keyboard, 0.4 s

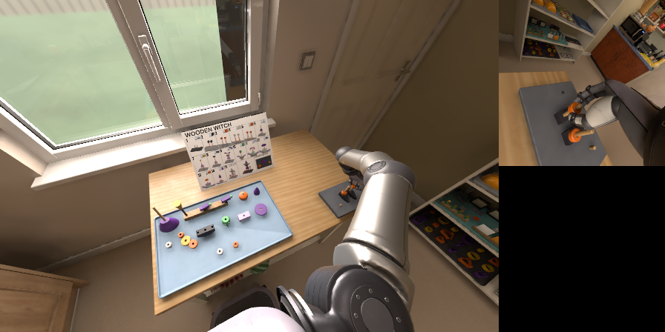R 483 632 437, 12 98 13, 81 -2 -59, 17, tips 12 23 104, 20 53 105, 5 53 105, -9 35 50. Base. Head -23 49. Camera 719, 0 75 66, 100 0 0

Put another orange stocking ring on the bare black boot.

> f21 x15
